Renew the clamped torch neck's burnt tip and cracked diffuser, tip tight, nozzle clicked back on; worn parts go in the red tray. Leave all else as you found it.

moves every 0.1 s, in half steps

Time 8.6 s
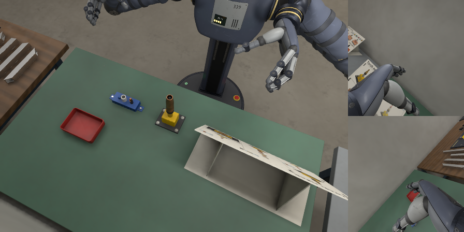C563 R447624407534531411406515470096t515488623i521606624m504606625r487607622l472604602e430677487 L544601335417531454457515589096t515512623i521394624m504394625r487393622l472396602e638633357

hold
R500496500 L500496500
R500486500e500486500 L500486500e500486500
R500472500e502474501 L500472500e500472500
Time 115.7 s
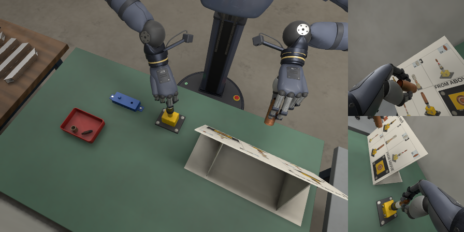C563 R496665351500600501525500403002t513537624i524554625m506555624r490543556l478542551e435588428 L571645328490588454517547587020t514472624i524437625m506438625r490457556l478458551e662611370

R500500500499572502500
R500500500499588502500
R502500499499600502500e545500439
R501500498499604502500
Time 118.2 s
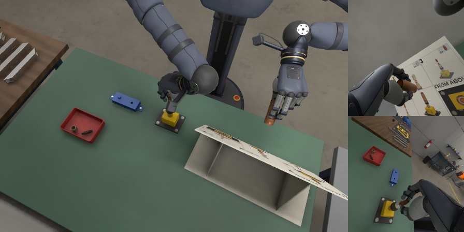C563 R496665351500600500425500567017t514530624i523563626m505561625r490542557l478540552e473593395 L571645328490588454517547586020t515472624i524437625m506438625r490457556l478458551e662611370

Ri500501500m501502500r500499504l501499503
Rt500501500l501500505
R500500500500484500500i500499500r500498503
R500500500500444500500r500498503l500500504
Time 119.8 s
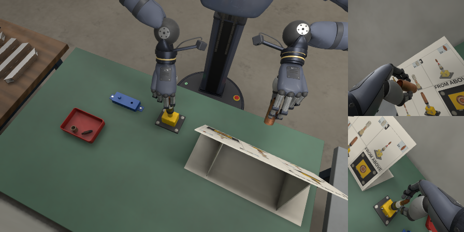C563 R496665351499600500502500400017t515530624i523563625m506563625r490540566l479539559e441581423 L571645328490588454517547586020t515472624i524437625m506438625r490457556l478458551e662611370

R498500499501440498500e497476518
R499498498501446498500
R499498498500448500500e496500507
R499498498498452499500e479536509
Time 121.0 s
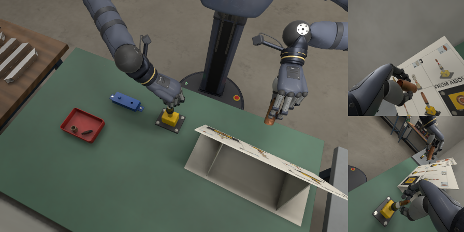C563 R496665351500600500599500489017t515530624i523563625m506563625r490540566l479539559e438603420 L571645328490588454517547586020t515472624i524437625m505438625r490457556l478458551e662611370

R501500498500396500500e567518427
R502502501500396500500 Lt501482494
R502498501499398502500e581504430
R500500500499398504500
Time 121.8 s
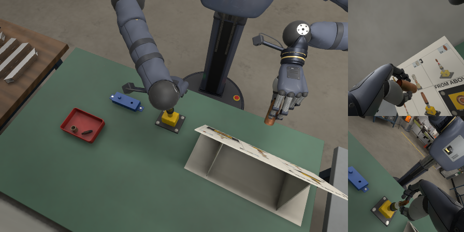C563 R496665351502600500512499599017t515530624i523563625m506563625r490540566l479539559e468605396 L571645328490588454517547587019t514472624i524437625m505438625r490457556l478458551e662611370

R498498499499464504500
hold
hold
hold
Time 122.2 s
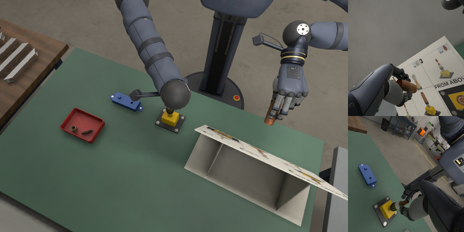C563 R496665351501600500496500600017t515530624i523563625m506563625r490540566l479539559e470604395 L571645328490588454517547586019t514472624i524437625m505438625r490457556l478458551e662611370

hold
Rt500504500i500495500m500496500
Lt503483495i498511496
Rt500504500i500495500m500495500
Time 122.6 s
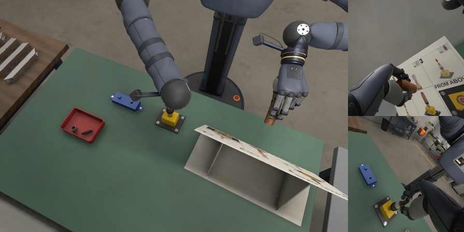C563 R496665351500600500496500600012t515533624i524559625m506560625r490540566l479539559e470604395 L571645328490588454517547586019t514472624i524437625m505438625r490457556l478458551e662611370

Rt500499500i500495500m500495500
Ri500495500m500495500
Ri500495500m500495500
Rt500502500i500499500m500499500
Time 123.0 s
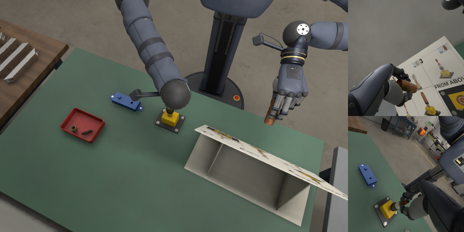C563 R496665351500600500496500600008t515532624i524555626m507555626r490540566l479539559e470604395 L571645328490588454517547586019t514472624i524437625m505438625r490457556l478458551e662611370

Rt501508498i499497498m499498498r500500499l500500499
Rt501514496i499495497m499496497r500500497l501500497
Rt502515495i498494497m499494496
R500500500500510500500t501509497i499495498m500496498r500500497l501501497
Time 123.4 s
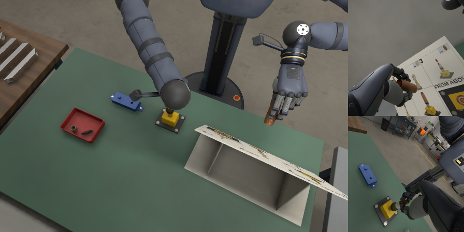C563 R496665351500600500496500600005t515535624i524554625m506555625r490540563l479539557e470604395 L571645328490588454517547587019t514472624i524437625m505438625r490457556l478458551e662611370

R499500502500548500500t501508498r500500497
R499500502500584500500l500500498e459510520
R499500502500600500500t501508498r500500497l500500498
R499500502500602500500t502509497l500500498e429504543 Le500500500
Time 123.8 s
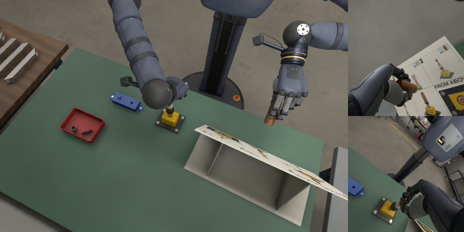C563 R496665350499600500548500588004t514535624i524553625m506554624r490540560l479540554e462606399 L571645328490588454517547586019t514472624i524437625m505438625r490457556l478458551e662611370

R499498502501602498500t503511497i498495498m500495498r500501497l500501498
R499498502498604499500t503512496i498494498l500501498e417496563
R499500502498604499500m500494498
R499500502499602498500r499501499l500501499e427486574
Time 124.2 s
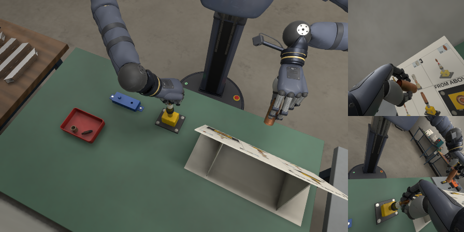C563 R496665350499600500596501528003t513536624i524553625m506554625r490541557l478541552e446606412 L571645328490588454517547587019t514472624i524437625m505438625r490457556l478458551e662612370

R499500502499602498500i498493497l500501499
R499500502500600500500e452464564
R499500502500590500500r500502499
R499500502498578499500e484444535
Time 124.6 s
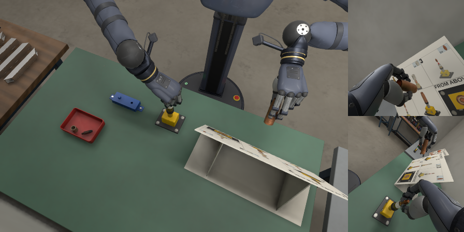C563 R496665350500600500590501456003t513536624i523553625m506554625r490542556l478542551e435599425 L571645328490588454517547587019t514472624i524437625m505438625r490457556l478458551e662611370

R499500502498570499500
R501500502500558500500e515426506
R501500502500548500500e528420495
R499500502500544500500
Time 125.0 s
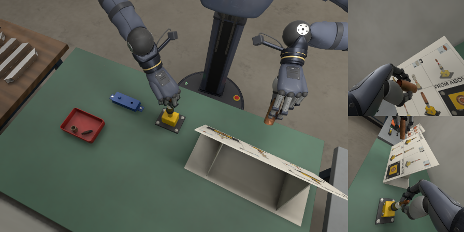C563 R496665350500600500561500421003t513536624i523553625m506554625r490543556l478542551e438583427 L571645328490588454517547586019t514472624i524437625m505438625r490457556l478458551e662611370

R499500502502544501500t504512496e527452491
R501500504502548501500e505494497
R501500504502554501500e488532497 Lm501507496
R501500502500558500500e483552493
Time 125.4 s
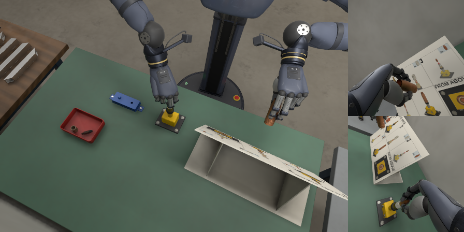C563 R496665350500600500529501404003t514536623i523554625m506554625r490543556l478542551e440580426 L571645328490588454517547587019t514472624i524437625m506438625r490457556l478458551e662611370

R501500502500566500500e487560486
R499500502500582500500
R499500502500596500500
R502500501500604500500
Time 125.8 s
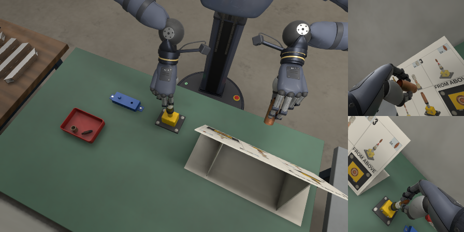C563 R496665351500600500470500405003t514536623i523554625m506554625r490543556l478542551e442588419 L571645328490588454517547587020t514472624i524437625m507438625r490457556l478458551e662611370

R500500500502604501500e566504431
R500500500502604501500
R501500502502604501500e574502441
R501500502502604501500
